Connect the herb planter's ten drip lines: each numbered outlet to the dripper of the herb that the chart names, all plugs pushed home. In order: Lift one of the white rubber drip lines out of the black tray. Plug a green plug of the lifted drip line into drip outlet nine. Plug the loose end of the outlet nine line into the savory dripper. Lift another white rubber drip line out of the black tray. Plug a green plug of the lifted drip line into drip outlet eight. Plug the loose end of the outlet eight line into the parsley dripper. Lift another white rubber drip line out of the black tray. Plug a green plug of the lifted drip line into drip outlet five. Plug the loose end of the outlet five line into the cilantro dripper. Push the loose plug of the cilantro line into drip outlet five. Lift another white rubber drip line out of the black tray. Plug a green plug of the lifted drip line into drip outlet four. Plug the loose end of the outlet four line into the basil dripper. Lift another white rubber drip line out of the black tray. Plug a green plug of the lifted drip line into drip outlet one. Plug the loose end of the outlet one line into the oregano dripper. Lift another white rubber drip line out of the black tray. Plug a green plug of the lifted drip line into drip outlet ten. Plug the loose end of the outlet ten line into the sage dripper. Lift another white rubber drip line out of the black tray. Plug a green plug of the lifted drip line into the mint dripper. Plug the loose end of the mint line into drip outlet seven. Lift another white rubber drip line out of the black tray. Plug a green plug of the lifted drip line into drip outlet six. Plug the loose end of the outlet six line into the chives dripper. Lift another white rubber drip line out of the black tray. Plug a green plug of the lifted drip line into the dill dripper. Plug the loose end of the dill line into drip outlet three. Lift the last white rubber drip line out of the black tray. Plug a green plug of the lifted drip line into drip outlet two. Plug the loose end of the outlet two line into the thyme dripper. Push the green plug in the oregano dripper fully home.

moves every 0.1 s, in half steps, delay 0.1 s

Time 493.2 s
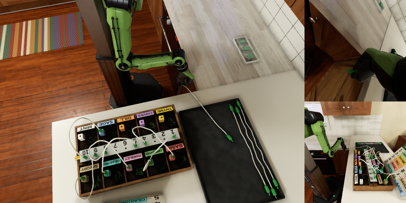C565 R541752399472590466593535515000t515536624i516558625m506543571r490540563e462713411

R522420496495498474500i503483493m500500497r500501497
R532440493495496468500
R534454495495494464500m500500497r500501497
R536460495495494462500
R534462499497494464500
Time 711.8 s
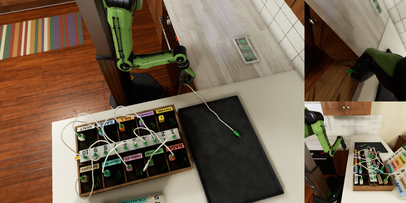C565 R543747399474590465593533515000t514535624i518557625m506544570r490540562e463712410

R516420496495498474500m500500497r500500497
R528442495495496468500
R534456497495494464500m500500497r500501497
R536462499497494464500
R536462501497494464500t504517494m500500497r500501498
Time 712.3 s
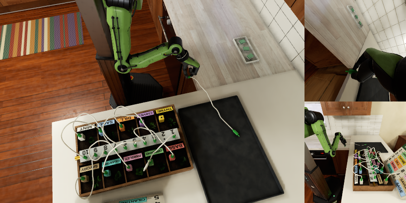C565 R551732398501592460598506518000t514535624i517557625m506544566r490541558e460711406

R534458503497492464500
R530456507499492464500
R528452509499490462500m500501498r500501499
R526450513499490464500
R526448515499490464500
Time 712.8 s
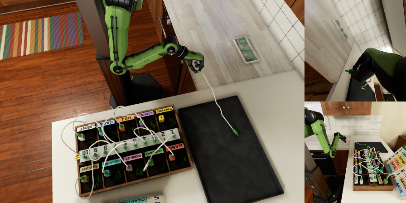C565 R560719400534585460593475526001t515535624i517557625m506545563r490542556e454710404

R526446519501490464500
R522444519501490464500
R520440522501490464500
R518438522499490464500
R517438524499490464500
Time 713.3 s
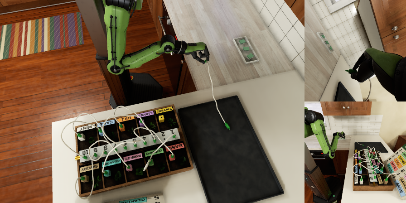C565 R567703405563569465578447534001t515535624i517557625m506545563r490543556e451709405

R515438524499492462500
R513436524499492462500
R510434522499494462500
R508432520499496462500
R506432518499498464500
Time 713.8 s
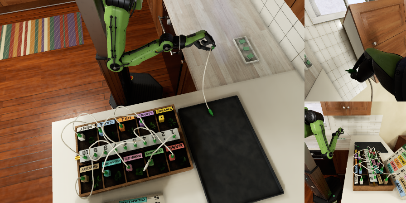C565 R571685411584544469553425538001t516535624i517557625m506545563r490543556e451711410

R500434516499500464500
R496434512499500462500
R490436510497500462500
R484438508497502462500
R474446509499504464500
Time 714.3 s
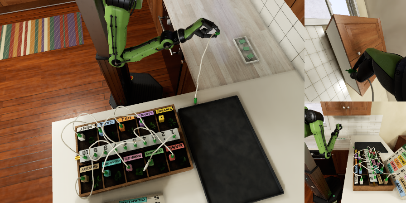C565 R570666414594512468526412540001t516535624i517557625m506545563r490543556e452711418

R462460507499506466500
R448502507500506482500
R440548505500504500500
R440576505500500516500
R448586503503498526500
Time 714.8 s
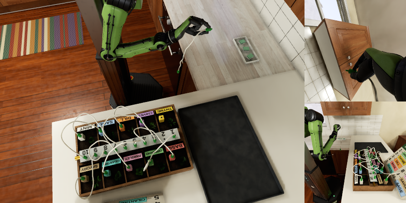C565 R557670416593503464518410539001t516535624i517557625m506545563r490543556e436707425

R452586505503496530500
R454580505503496530500
R458566505501498524500
R464550505500498520500
R478528503e474488497
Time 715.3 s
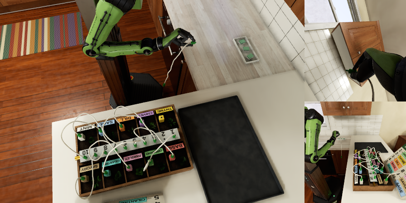C565 R545690418591526467538416538001t516535624i517557625m506545563r490543556e419698424

hold
hold
R502502500500500502500
hold
hold
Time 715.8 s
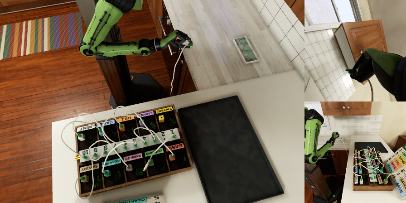C565 R544691418590528467539416538001t516535624i517557625m506545563r490543556e418697424

hold
R500500500
hold
hold
hold
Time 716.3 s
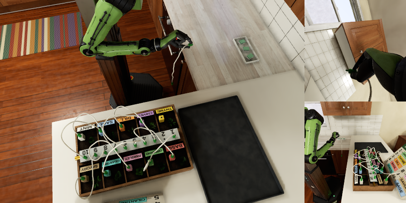C565 R544691418590528467539416538001t516535624i517557625m506545563r490543556e418697424

hold
hold
hold
hold
hold
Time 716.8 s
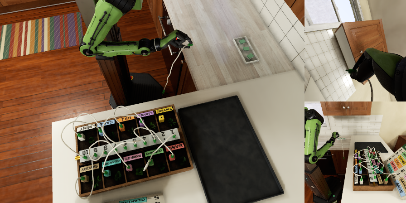C565 R544691418590528467539416538001t516535624i517557625m506545563r490543556e418697424

hold
hold
hold
hold
hold
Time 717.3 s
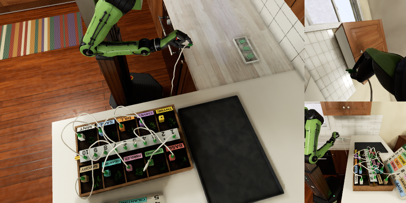C565 R544691418590528467539416538001t516535624i517557625m506545563r490543556e418697424

hold
hold
hold
hold
hold
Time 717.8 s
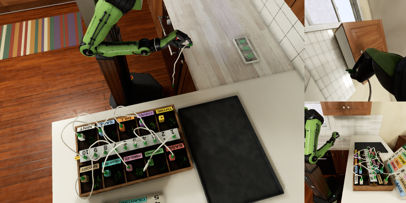C565 R544691418590528467539416538001t516535624i517557625m506545563r490543556e418697424

hold
hold
hold
hold
hold
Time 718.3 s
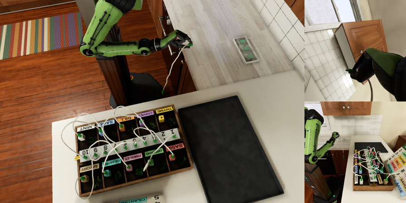C565 R544691418590528467539416538001t516535624i517557625m506545563r490543556e418697424

hold
hold
hold
hold
hold
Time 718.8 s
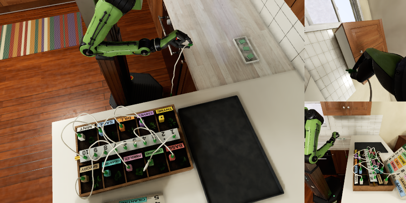C565 R544691418590528467539416538001t516535624i517557625m506545563r490543556e418697424

hold
hold
hold
hold
hold
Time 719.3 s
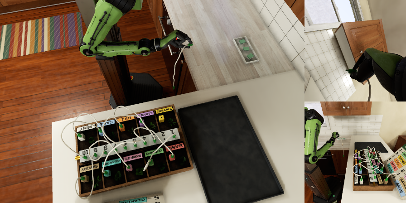C565 R544691418590528467539416538001t516535624i517557625m506545563r490543556e418697424

hold
hold
hold
hold
hold
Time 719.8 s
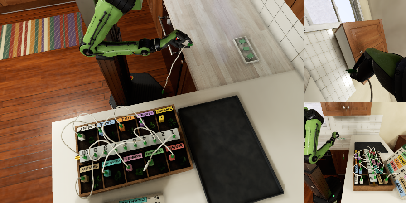C565 R544691418590528467539416538001t516535624i517557625m506545563r490543556e418697424

hold
hold
hold
hold
hold
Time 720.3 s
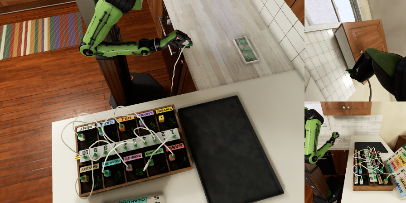C565 R544691418590528467539416538001t516535624i517557625m506545563r490543556e418697424

hold
hold
hold
hold
hold
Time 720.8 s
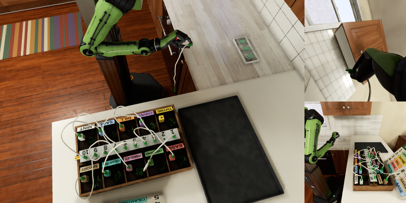C565 R544691418590528467539416538001t516535624i517557625m506545563r490543556e418697424

hold
hold
hold
hold
hold
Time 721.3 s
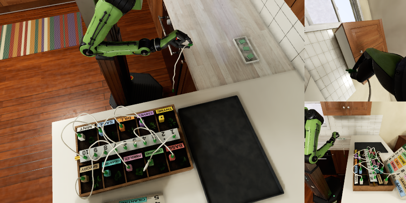C565 R544691418590528467539416538001t516535624i517557625m506545563r490543556e418697424

hold
hold
hold
hold
hold
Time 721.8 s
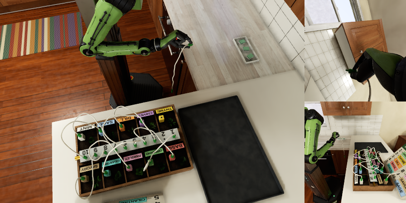C565 R544691418590528467539416538001t516535624i517557625m506545563r490543556e418697424

hold
hold
hold
hold
hold
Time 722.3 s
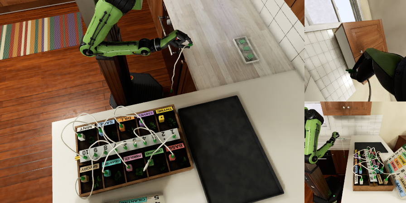C565 R544691418590528467539416538001t516535624i517557625m506545563r490543556e418697424

hold
hold
hold
hold
hold
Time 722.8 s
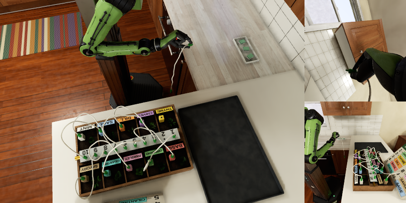C565 R544691418590528467539416538001t516535624i517557625m506545563r490543556e418697424

hold
hold
B500500499
B500500489
B500500472
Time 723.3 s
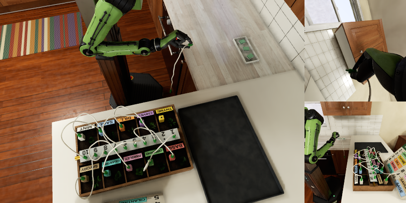C565 R544691417590528466540416538001t516535624i517557625m506545563r490543556e418697424

B500500458
B500500457
B500500468
hold
hold
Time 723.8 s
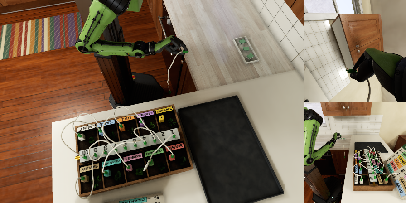C565 R536691407585528456544416533001t516535624i517557625m506545563r490543556e412697429

hold
hold
hold
hold
hold
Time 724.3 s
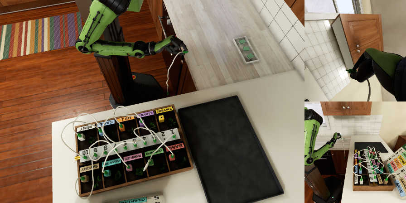C565 R537691407586528456544416533001t516535624i517557625m506545563r490543556e413697429

Rt501517494r500501500
hold
hold
hold
hold
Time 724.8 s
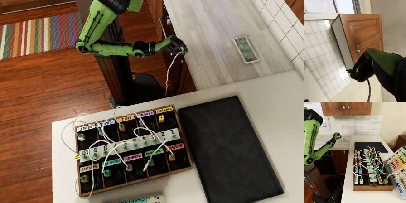C565 R537691407586528456544416533001t516535624i517557625m506545563r490544556e413697429

hold
hold
hold
hold
hold
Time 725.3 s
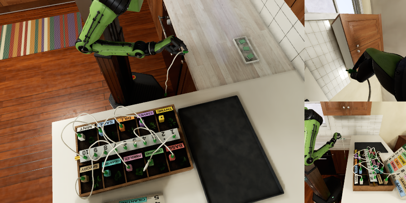C565 R537691407586528456544416533001t516535624i517557625m506545563r490544556e413697429

R504514500502496510500
R508528500502492520500
R504542498505492528500
R498552496507492532500
R492558496509494536500
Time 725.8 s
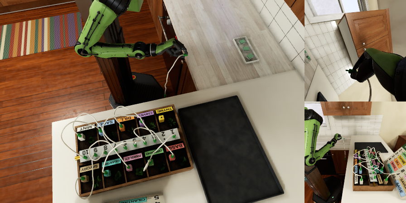C565 R538700407581544462557424533001t516535624i517557625m506545563r490544556e412697421

R486560496511494538500
R480562494511496538500
R476562491511500536500
R476558487509502538500e497490464
R476556483509502538500e503496454
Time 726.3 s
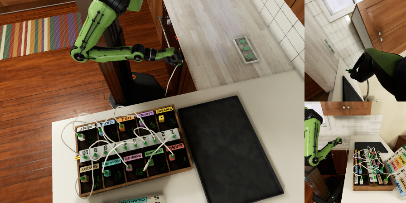C565 R532717405562572470578444528001t516535624i517557625m506545563r490544556e410693411

R481550474509506538500
R485542464507510536500
R493532452503512536500
R499522440499516534500
R506506426497522530500
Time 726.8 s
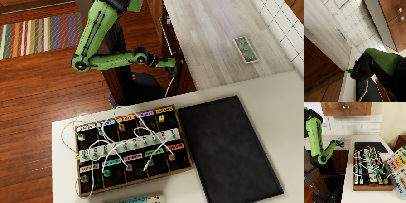C565 R527728394533589470594471517001t516535624i517557625m506545563r490544556e416693394

R510494418493526526500
R512482412489530522500
R512474410486532518500
R510464408486534514500
R506458408484534510500
